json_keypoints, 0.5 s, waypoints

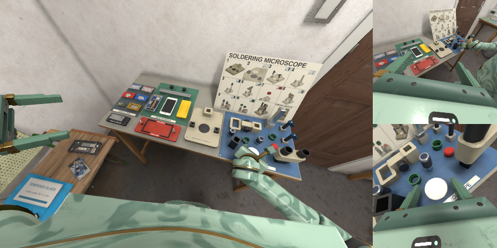R 396 -275 788, 60 -51 -62, -64 -76 0, 76. L 301 331 1097, 60 -70 -38, -78 -62 -10, 110. Base. Camera 150 8 1329, 56 6 -82, 11 -99 0
{"right": {"points": [324.4, -214.9, 862.3, 427.3, -238.8, 787.8, 365.5, -312.2, 787.8]}, "left": {"points": [228.4, 414.7, 1142.4, 249.9, 290.4, 1090.5, 351.4, 370.6, 1103.2]}, "base": [0.0, 0.0, 0.000]}

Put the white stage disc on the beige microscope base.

{"right": {"points": [325.0, -215.0, 863.0, 412.9, -255.8, 787.7, 379.9, -295.1, 787.9]}, "left": {"points": [227.9, 414.4, 1143.1, 249.7, 290.1, 1091.1, 351.0, 370.5, 1103.9]}, "base": [0.0, 0.1, 0.000]}
